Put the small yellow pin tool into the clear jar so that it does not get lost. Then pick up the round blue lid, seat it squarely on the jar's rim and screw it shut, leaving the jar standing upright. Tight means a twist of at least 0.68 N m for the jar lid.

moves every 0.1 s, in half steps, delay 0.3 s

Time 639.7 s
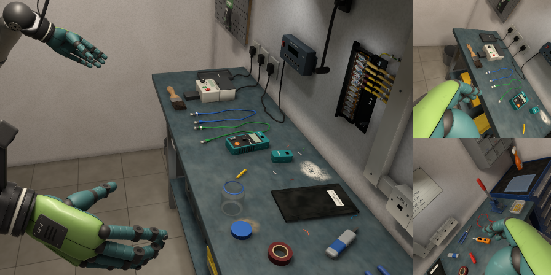C534 R471597349560541569569517430096t515488623i521606624m504606625r487607622l472604602e404622267 L421604512582551473494460408096t515512623i521394624m504394625r487393622l472396602e321623532

hold
Lm500502500
Li498500500m500519499r500511501l500502501
Li496500500m500544485r500542494l502524507
Li495500500m501555462r502564467l506554496
Lm502541456r503551448l507561468
Li498500500r502524456l505539455
Lm501504487r501504479l501511465
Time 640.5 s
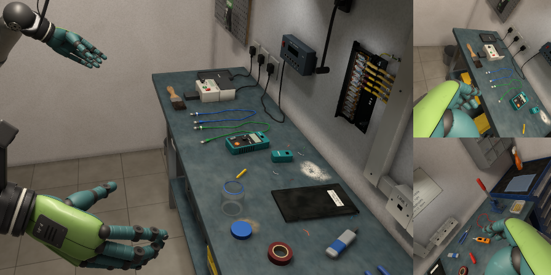C534 R471597349560541569569517430096t515488623i521606624m504606625r487607622l472604602e404622267 L421604512582551473494460408081t515512623i517394624m504438610r488437614l474423609e321623532

Lm501501493l500499483
Lr500500498
Lr500499496l501500497
Lr500499496e513514499
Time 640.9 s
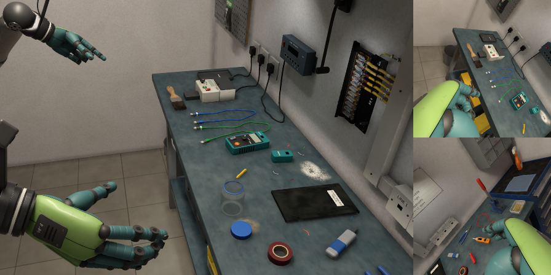C534 R471597349560541569569517430096t515488623i521606624m504606625r487607622l472604602e404622267 L421604512582551473494460408072t515512623i516395624m506456579r490461571l478461564e321623532

Lr500500498e521524497
Lr500500499e523526498
Le524526496
L500500502e526526494
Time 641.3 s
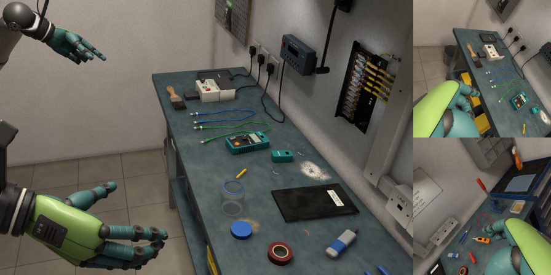C534 R471597349560541569569517430096t515488623i521606624m504606625r487607622l472604602e404622267 L421604512582551473494460408072t515512623i516395624m507457575r490460567l479461560e322624532

Le528528495
Le533530494
L500502500e535530490
L502504499502500500500t500497501i500503501e535528490
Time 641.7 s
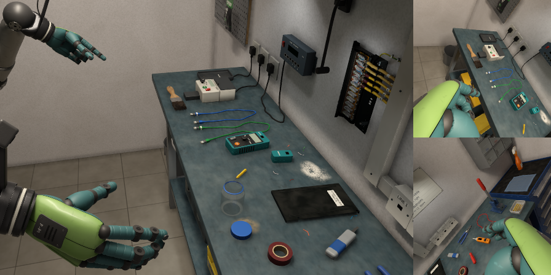C534 R471597349560541569569517430096t515488623i521606624m504606625r487607622l472604602e404622267 L421604512582551473494460408072t515512623i516395624m507457575r490460567l479461560e329631530

L516510496508506502500t500491501i500508501e520514495
L533518494514512503500t500489501i500511501
L546526491519518505500t500489501i500512500
L554532489525522506500t500491497i499513491
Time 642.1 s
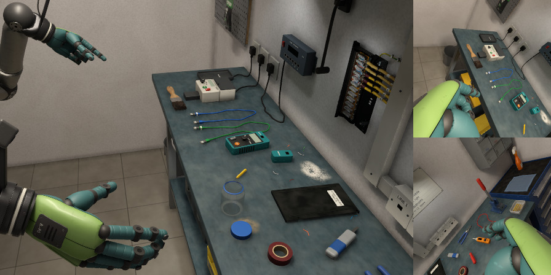C534 R471597349560541569569517430096t515488623i521606624m504606625r487607622l472604602e404622267 L422605511581552472492463408066t515509624i516398625m507457575r490460566l479461560e336637529

L557534487527522507500t500489491i500513485
L559534486527522507500t500488485i501511484
L561534486527524507500t500490485i501510490
L561536486527524507500t501489490i501510496
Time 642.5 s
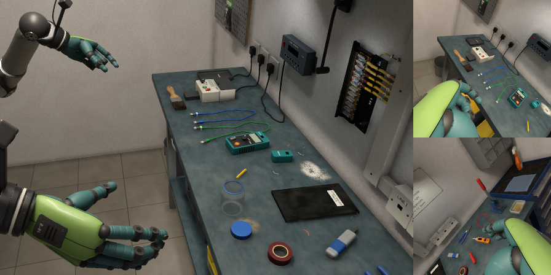C534 R471597349560541569569517430096t515488623i521606624m504606625r487607622l472604602e404622267 L433612509574561470479478405042t515494622i515417617m507457575r490460566l479461560e335632531

L559534488525524506500t501490495i500503499
L559534488525524506500t501495499i500501500
L561536486527524507500t500496499i501507498m500500498r500500498l500500499
L562536485528524505500t500501500i500503500m500500499r500500499
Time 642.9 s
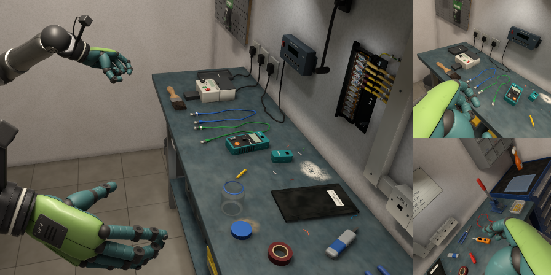C534 R471597349560541569569517430096t515488623i521606624m504606625r487607622l472604602e404622267 L445620506565571471463496407023t516480607i517428607m507457575r490460566l479461560e337624533

L560536484528522505500t500499500
L559536486527522507500t500498499i500502500
L559536486525522506500t501498500i500499501r500500501l500500501
L557536486525522506500
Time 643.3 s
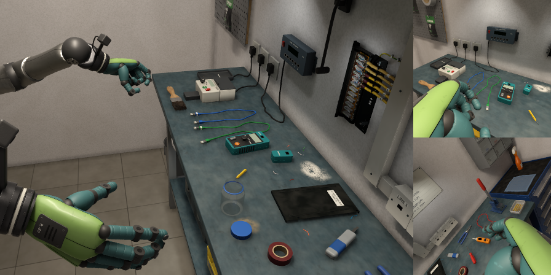C534 R471597349560541569569517430096t515488623i521606624m504606625r487607622l472604602e404622267 L458629503556579476447512416019t516478607i517431607m507457574r490460565l479461559e349631530

L557536486527524507500
L559536486527524507500i500499500
L560536484525522506500
L560536484527522507500
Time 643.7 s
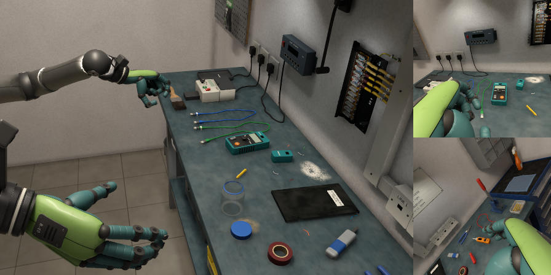C534 R471597349560541569569517430096t515488623i521606624m504606625r487607622l472604602e404622267 L470636500548586482433522429017t517476606i517431608m507457574r490460566l479461560e357635527

L558536484527524507500
L557538486528524505500
L557538486526524504500
L558538484525522506500
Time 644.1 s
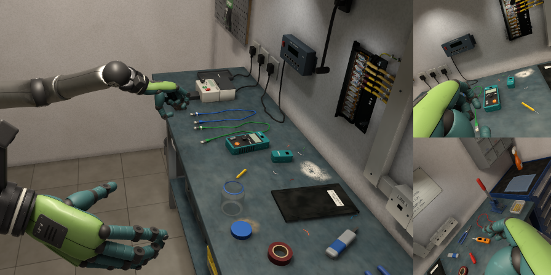C534 R471597349560541569569517430096t515488623i521606624m504606625r487607622l472604602e404622267 L484645497540592493419531450017t517476606i517430608m507457574r490460566l479461560e370638521

L558536484527522507500
L558536484527524507500
L557536486525524506500
L558538484525524506500
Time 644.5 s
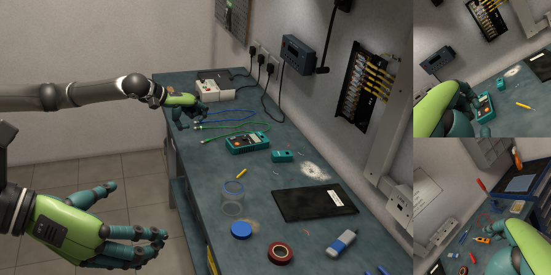C534 R471597349560541569569517430096t515488623i521606624m504606625r487607622l472604602e404622267 L495652495535593504411535469017t517476606i517430608m507457574r490460566l479461560e377639516

L558538484528522505500
L556536483528522505500
L556538483525524506500
L555538485525524506500
